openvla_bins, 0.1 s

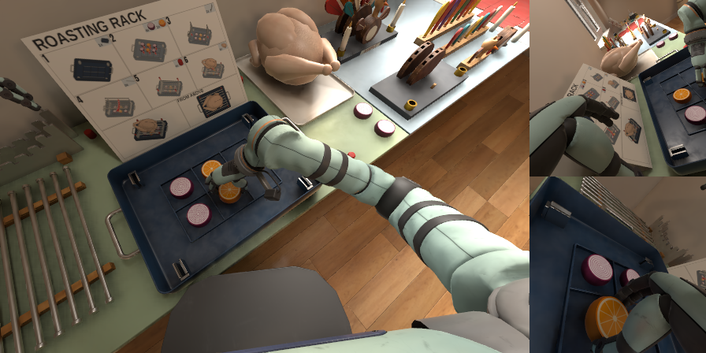R -85 34 506, -3 47 88, -100 -1 -2, 49, tips 13 8 104, 18 70 105, 3 70 105. L -404 -82 323, 17 47 86, -55 77 -32, 80, tips 13 7 104, 18 -86 105, 3 -85 105. Base. Head -6 50. Camera 513, 3 -46 -89

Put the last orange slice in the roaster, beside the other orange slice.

127 131 132 128 128 128 109 128 128 128 128 128 128 128 128 128 128 128 128 128 128 128 252 128 128 128 128 128 128 128 128 128 128 128 128 128 128
